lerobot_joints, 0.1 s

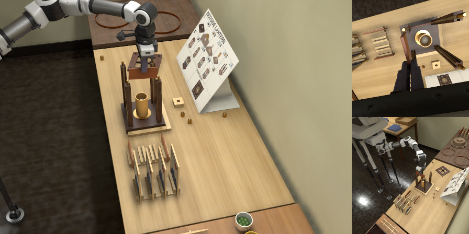R joints -35 106 91 72 72 97 -38, 834 -23 317, -7 0 -100, 0 100 0, 4. Torso joints 661. Base. Camera 638 -1245 1275, 18 69 -70, 97 -24 2
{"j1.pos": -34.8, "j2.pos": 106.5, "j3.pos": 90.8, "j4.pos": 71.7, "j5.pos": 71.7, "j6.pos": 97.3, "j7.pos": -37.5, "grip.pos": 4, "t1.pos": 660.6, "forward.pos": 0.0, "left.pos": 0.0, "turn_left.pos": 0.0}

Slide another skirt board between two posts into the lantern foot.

{"j1.pos": -35.0, "j2.pos": 106.1, "j3.pos": 91.0, "j4.pos": 72.3, "j5.pos": 71.9, "j6.pos": 96.8, "j7.pos": -37.8, "grip.pos": 0, "t1.pos": 660.6, "forward.pos": 0.2, "left.pos": 0.1, "turn_left.pos": 0.0}
